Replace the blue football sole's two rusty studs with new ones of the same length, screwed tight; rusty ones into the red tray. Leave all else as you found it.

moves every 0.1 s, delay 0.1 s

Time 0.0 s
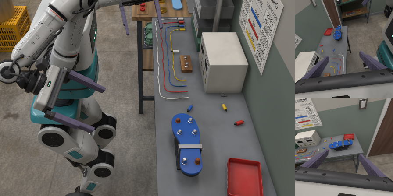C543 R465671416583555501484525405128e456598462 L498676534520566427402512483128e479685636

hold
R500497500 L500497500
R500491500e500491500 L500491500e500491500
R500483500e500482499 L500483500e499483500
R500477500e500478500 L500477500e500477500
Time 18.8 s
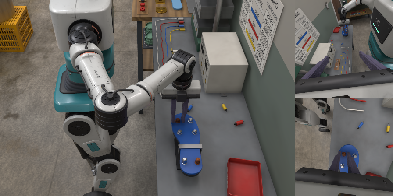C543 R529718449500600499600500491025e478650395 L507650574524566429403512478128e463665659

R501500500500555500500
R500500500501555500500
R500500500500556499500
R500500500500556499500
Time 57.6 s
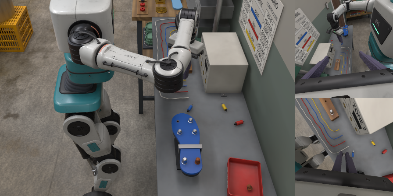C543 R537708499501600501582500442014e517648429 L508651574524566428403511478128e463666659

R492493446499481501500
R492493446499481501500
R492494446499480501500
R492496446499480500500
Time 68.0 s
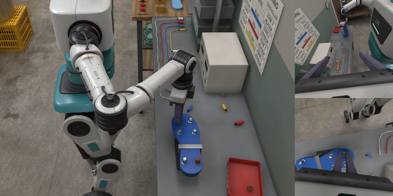C543 R530718449500600500539500592013e478651395 L508651574524566429403512478128e463666659

R500500500500555500500
R500500500500555500500
R500500500500556500500e500498499
R500500500500556500500
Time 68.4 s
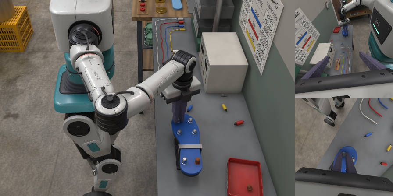C543 R530718449500600500595500533013e478652395 L507651574524566429403512478128e463666659

R500500500500555500500
R500500500500555500500
R500500500500556500500
R500500500500556500500
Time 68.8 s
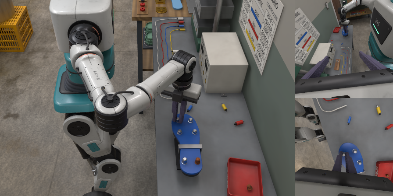C543 R529718449500600500587500452013e478651395 L507651574524566429403512478128e463666659

R500500500500555499500e501497500
R500500500500555499500
R500500500500556500500
R500500500500556500500
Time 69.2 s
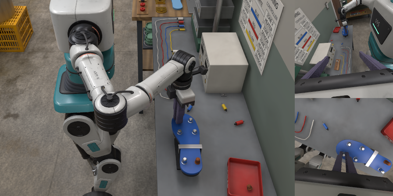C543 R529718449500600500523500403013e477651394 L507651574524566429403512478128e464666659

R500500500500555500500
R500500500500555500500
R500500500500556500500
R500500500500556500500
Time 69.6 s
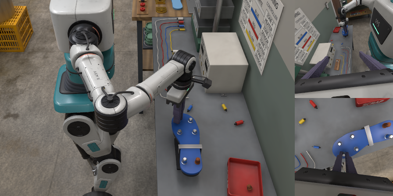C543 R529718449500600500443500418013e478652395 L508651574524566429403512478128e464666659

R500500500500556500500e501498500
R500500500500555500500
R500500500500555500500
R500500500500556500500
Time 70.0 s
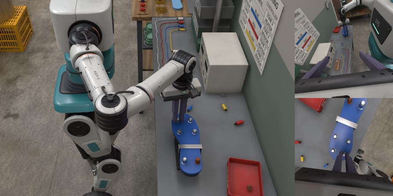C543 R530718449500600500401500487013e478651395 L508651574524566429403511478128e463666659

R500500500500552500512
R500500500500532500500
R500500500500511500500
hold
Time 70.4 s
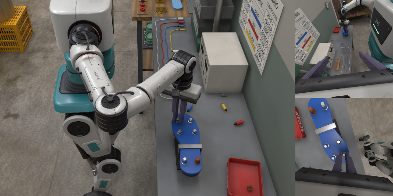C543 R530718449500600500411500546021e478652395 L508651574524566429403512478128e463666659

R500500500500500500500
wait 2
R500500500500477500500
R500500500500453500500e500497499
R500500500500445500500
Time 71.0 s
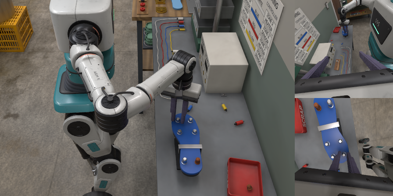C543 R529718449500600500403500524025e478652395 L508651574524566429403512478128e463666659

R500500500500445500500
R500500500500445500500
R500500500500444500500
R500500500500444500500
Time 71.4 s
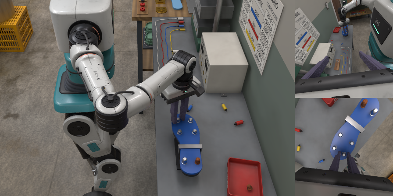C543 R530718449500600500417500445025e478651395 L508651574524566429403512478128e463666659

R500500500500445500500
R500500500500445500500e500497499
R500500500500444500500
R500500500500444500500
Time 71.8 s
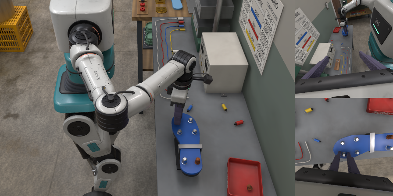C543 R530718449500600500486500401025e478651395 L508651574524566429403511478128e463666659

R500500499500445500500
R500500500500445500500
R500500500500445500500
R500500500500444500500
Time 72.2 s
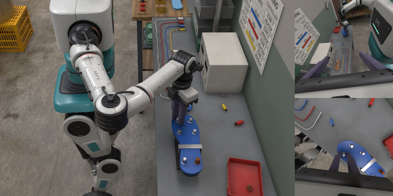C543 R530718449500600499564499423025e478651395 L507651574524566429403512478128e463666659

R500500500500444500500
R500500500500445500500e501497500
R500500500500445501500
R500500500500445501500
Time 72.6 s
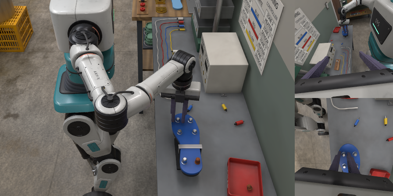C543 R530718449501600500600499496025e478651395 L507651574524566429403512478128e463666659

R500500500500444500500
R500500500500444500500
R500500500500445500500
R500500500500445500500
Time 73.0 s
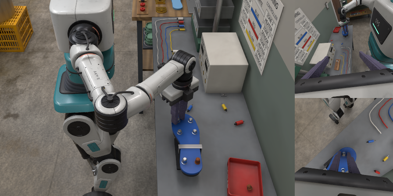C543 R529718449500600500570500572025e478651395 L507651574524566429403512478128e463666659

R500500500500444500500e500497499
R500500500499444500500
R500500500499445500500
R500500500500445501500
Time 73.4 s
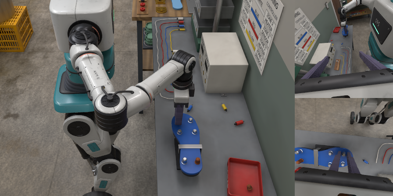C543 R530718449501600500493501600025e478651395 L507651574524566429403512478128e463666659

R500500500500448500500
R500500500500468500500
R500500500500489500500
hold
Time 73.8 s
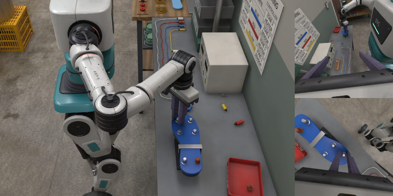C543 R529718449500600500438500579025e478651395 L507651574524566429403512478128e463666659

R500500500500500500475
hold
hold
hold
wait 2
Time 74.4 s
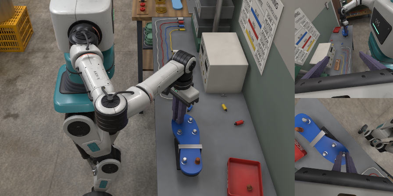C543 R530718449500600500438500579014e478651395 L508651574524566429403512478128e463666659

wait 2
R500500500500523500500
R500500500500547500500
R500500500500555500500
R500500500500555500500e500497499
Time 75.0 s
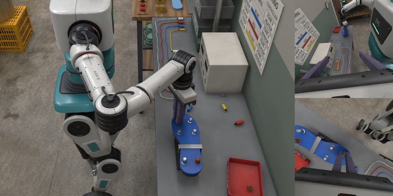C543 R530718449500600500468500595014e478652395 L508651574524566429403512478128e463666659

R500500500500555500500
R500500500500556500500
R500500500500556500500
R500500500500555500500
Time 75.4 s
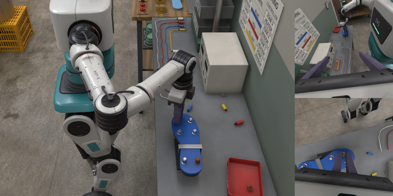C543 R530718449500600500549500587014e478651395 L508651574524566429403512478128e463666659

R500500500500555500500
R500500500500556500500
R500500500500556500500
R500500500500556500500e500497499
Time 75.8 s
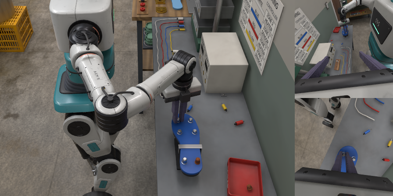C543 R530718449500600500598500522014e478652395 L507651574524566429403512478128e463666659

R500500500500555500500
R500500500500555500500
R500500500500556500500
R500500500500556500500
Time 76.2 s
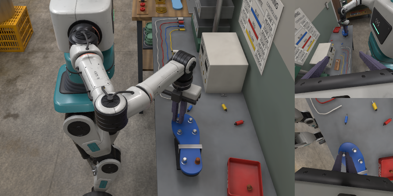C543 R530718449500600500582500443014e478651395 L507651574524566429403512478128e463666659

R500500500500555500500
R500500500499555500500
R500500500500556500500e501498500
R500500500500556500500
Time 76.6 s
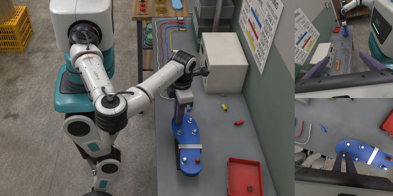C543 R530718449500600500512500401014e478652395 L507651574524566429403512478128e463666659

R500500500500555500500
R500500500500555500500
R500500500500556500500
R500500500500556500500
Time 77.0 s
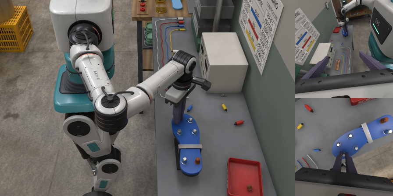C543 R530718449500600500434500425014e478652395 L508651574524566429403512478128e463666659

R500500500500556500500e501498500
R500500500500555500500
R500500500500555500500
R500500500500552500511
